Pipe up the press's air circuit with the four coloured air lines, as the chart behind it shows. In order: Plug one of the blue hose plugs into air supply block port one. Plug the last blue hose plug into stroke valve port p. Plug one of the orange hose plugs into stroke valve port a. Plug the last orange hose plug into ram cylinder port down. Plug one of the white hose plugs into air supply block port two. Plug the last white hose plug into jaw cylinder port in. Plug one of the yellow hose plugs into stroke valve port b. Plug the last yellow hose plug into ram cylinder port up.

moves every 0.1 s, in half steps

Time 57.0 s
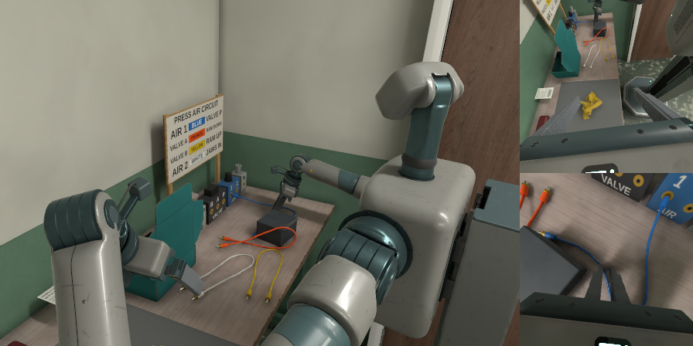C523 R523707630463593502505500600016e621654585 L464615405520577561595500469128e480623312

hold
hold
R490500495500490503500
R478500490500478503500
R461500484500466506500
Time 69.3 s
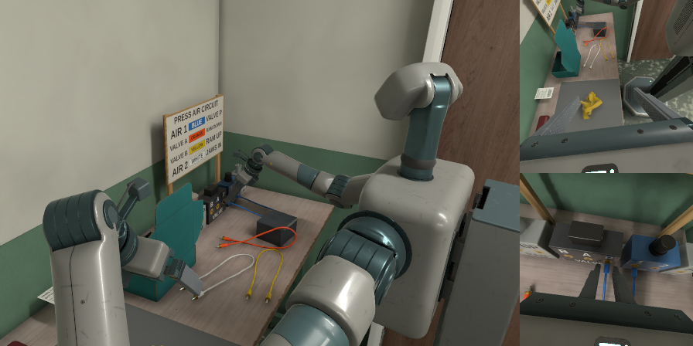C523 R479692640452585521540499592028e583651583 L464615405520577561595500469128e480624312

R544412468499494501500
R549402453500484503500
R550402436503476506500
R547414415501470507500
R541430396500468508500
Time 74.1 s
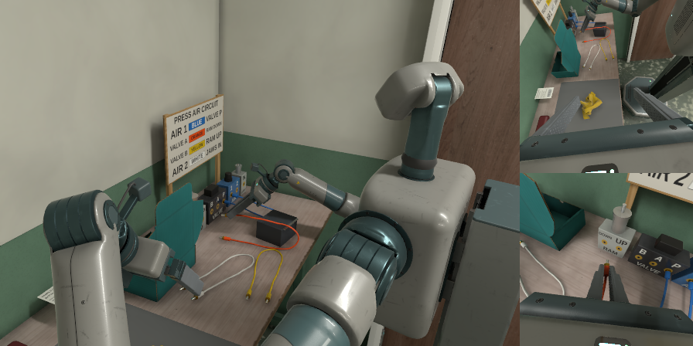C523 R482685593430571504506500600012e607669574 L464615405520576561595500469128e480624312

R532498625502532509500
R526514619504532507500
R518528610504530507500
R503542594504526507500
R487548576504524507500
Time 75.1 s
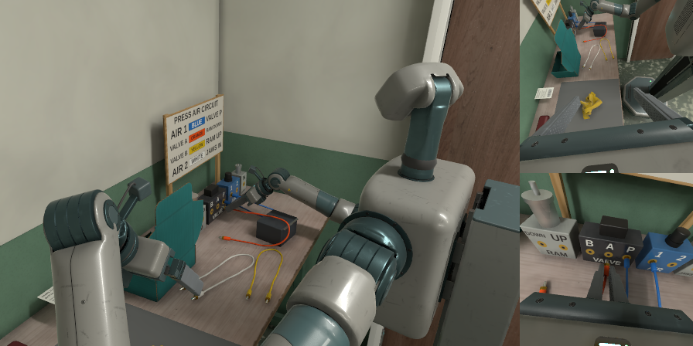C523 R479696627429565529538500592012e601672571 L464615405520577561595500469128e480623312

hold
hold
R500498500
hold
hold
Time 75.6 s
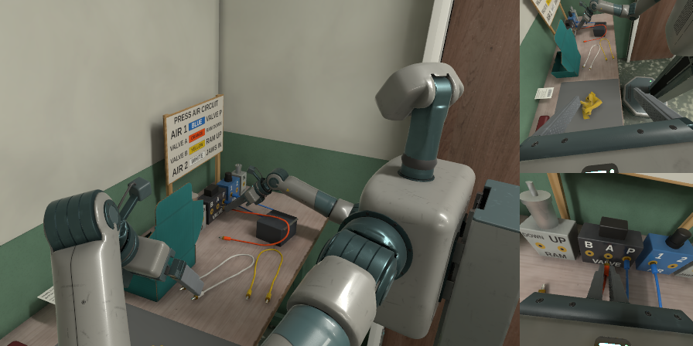C523 R478696628429564530538500592012e600672571 L464615405520577561595500469128e480624312

hold
R496500504
R488500508
R481500509
R477498510
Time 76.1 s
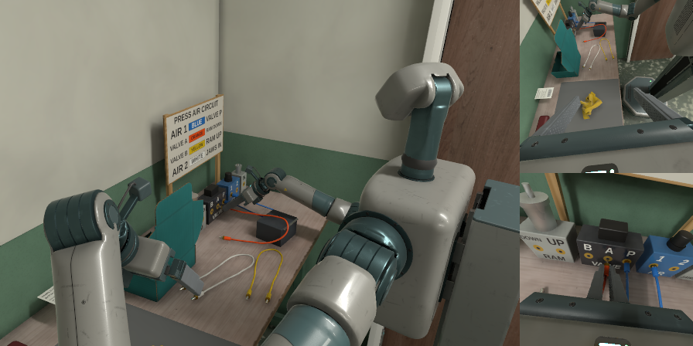C523 R475696629429564529538500592012e598671571 L464615405520577561595500469128e480623312

R475498511
R475498514
R470498514
R468498515
R472498514
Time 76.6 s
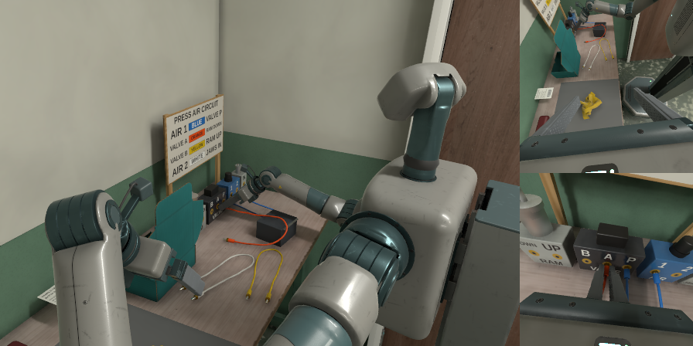C523 R472696630430566529538500592012e592669572 L465614404520576561595500469128e480623312

R478498512
hold
hold
R494498505503502503500
R506498500501500501500
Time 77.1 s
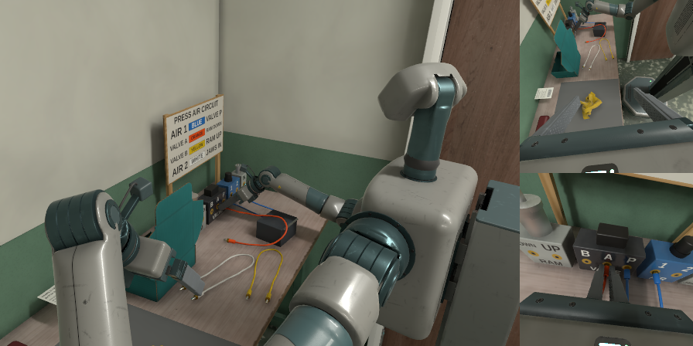C523 R472696630431566529539500592012e591669572 L464615405520577561595500469128e480623312

R507498499
R506498497500500500500
hold
hold
hold
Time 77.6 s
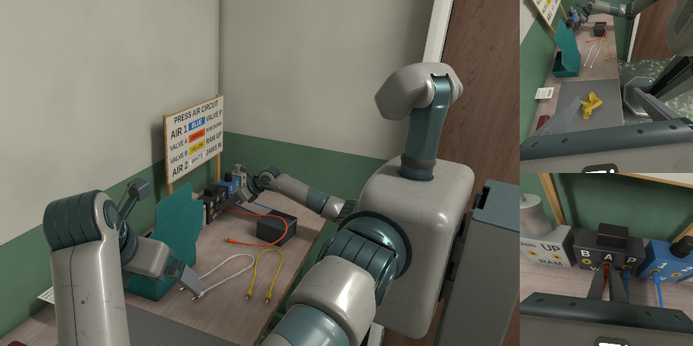C523 R472696630431566529539500592012e592669572 L464615405520576561595500469128e480624312

R503498497500498500516
hold
R504498499
hold
R504496499
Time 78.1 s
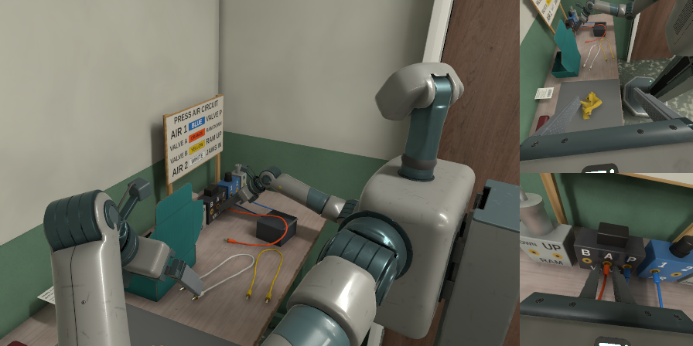C523 R472696630431566529538500592028e593669572 L464615405520576561595500469128e480624312

R517482492
R535462485e527502503
R554438473499500499503
R567422464
R573414450497498494500
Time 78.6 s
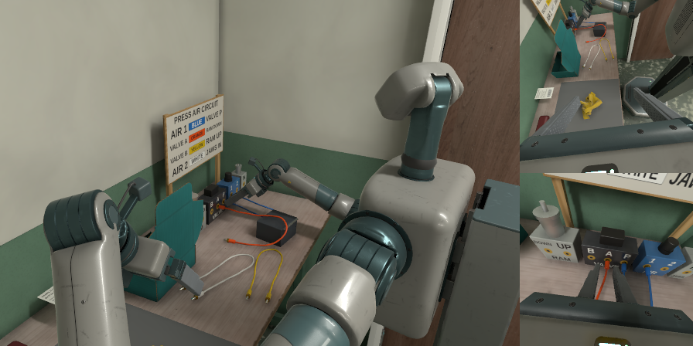C523 R481686625431566529538500592031e600669573 L464615405520576561595500469128e480624312

R576412437495496491500
R570418419495496488500
R563430403494496487500
R550452385494496487500
R539478376494494487500e503506495
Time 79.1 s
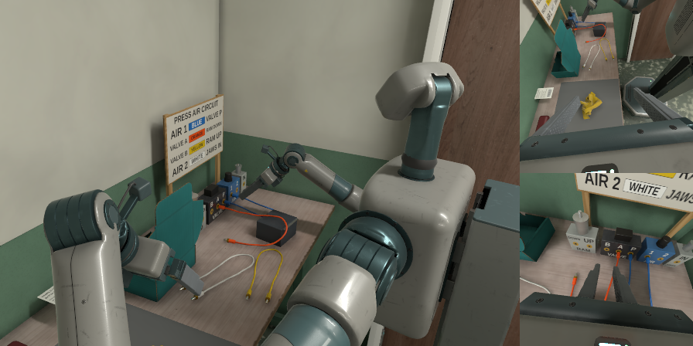C523 R495671606436573525536499593031e610665577 L464615405520577561595500469128e480623312

R530510371494494487500
R524536377494494487500
R517558396495496488500
R510570418495496488500
R503574444
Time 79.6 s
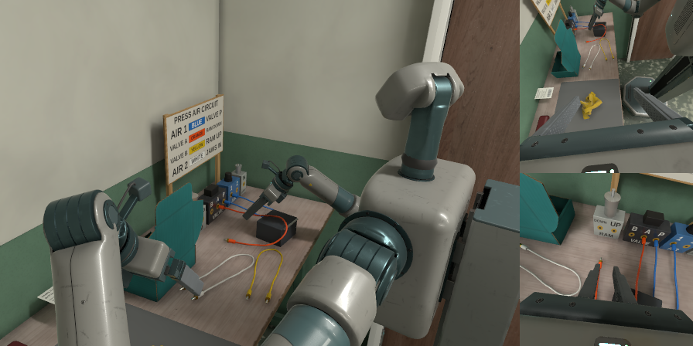C523 R499681583442579521533499594031e610671572 L464615405520577561595500469128e480623312

R499570466496498493500
R498558483497498494500
R496544493
R497526497
R500514500
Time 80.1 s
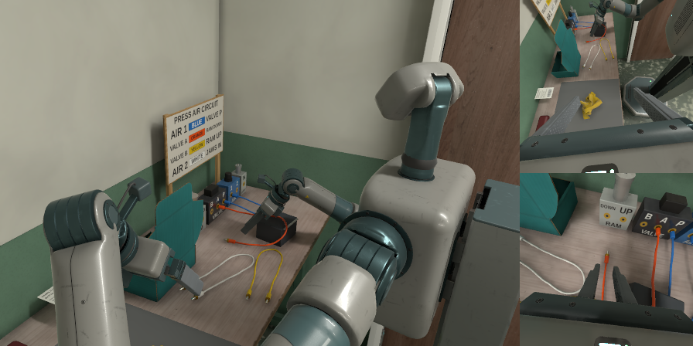C523 R498691580444581519532500595031e611675568 L464615405520577561595500469128e480623312

hold
hold
hold
R483512508
R464528514
R451544517
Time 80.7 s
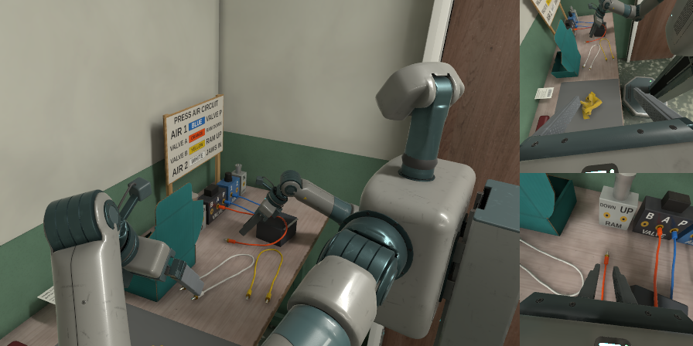C523 R495694581444581519532499595031e609676567 L464615405520576561595500469128e480623312

R451550517497500500500
R461548513
R470544511
R481536509
R487528506501500501500
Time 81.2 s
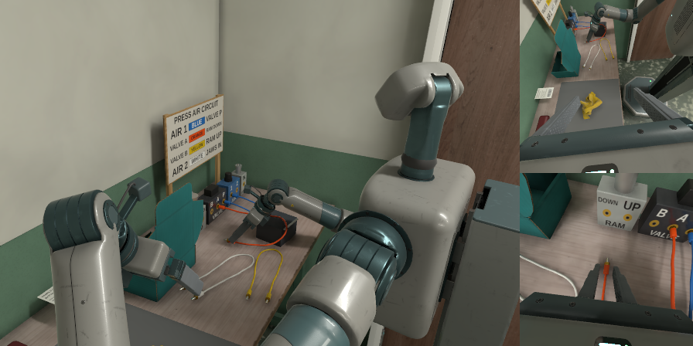C523 R486704584445581518532501595031e603678564 L464615405520576561595500469128e480623312

R493516504
hold
hold
R503500500500500500469
hold
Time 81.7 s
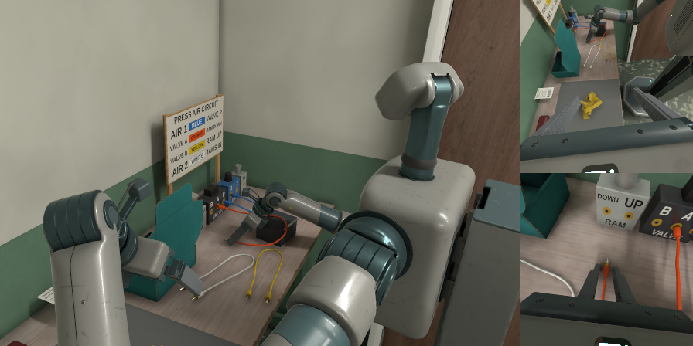C523 R485707584444581518532500595022e603679564 L464615405520576561595500469128e480624312

hold
hold
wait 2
R501478499499500501500e493500501
R501458499496500501500e487494506
R497430497490502504500
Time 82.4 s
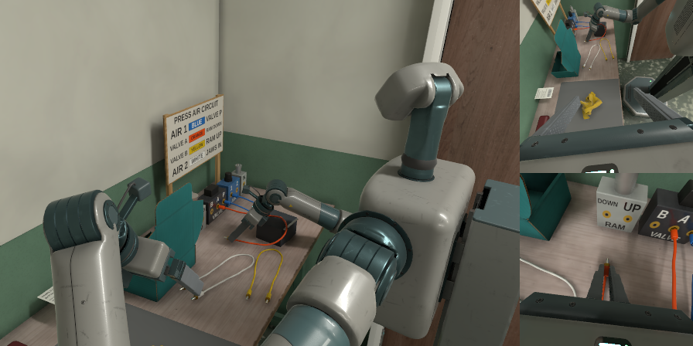C523 R485703584444581517532502595012e602679564 L464615405520576561595500469128e480624312

R492414497484504506500
R478404496478504509500
R461406495474506510500
R441446497474506510500
R426492499475506509500
